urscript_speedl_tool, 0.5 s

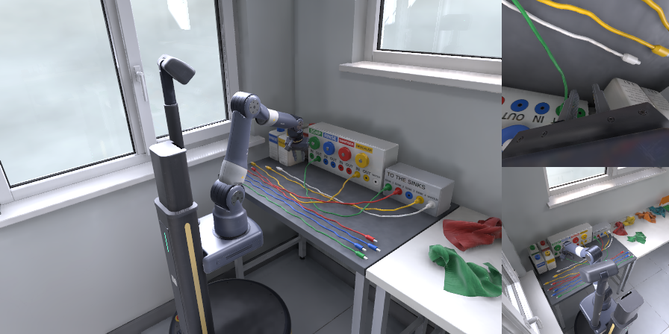R 199 734 1649, 15 95 29, -95 5 32, 28. Base. Camera 812, -3 42 91, 100 6 0

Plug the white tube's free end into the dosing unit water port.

speedl(in_tool([0.031, 0.061, 0.000, -0.58, -0.18, -0.77]), a=5)
rq_move(189)
set_base([0.000, 0.000, 0.000])
